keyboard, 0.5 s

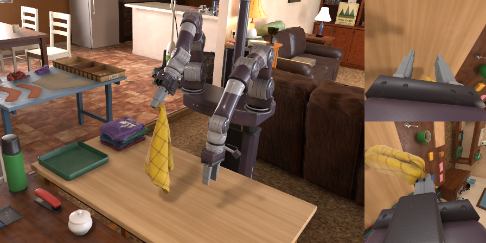R -81 483 1238, -40 71 -58, -41 -70 -58, 3. L 142 747 1150, -8 99 -11, -60 -14 -79, 47. Base. Camera 1711, 2 40 91, 100 -5 0

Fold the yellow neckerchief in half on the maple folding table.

R> w1 x1 B -24 -66 0.1
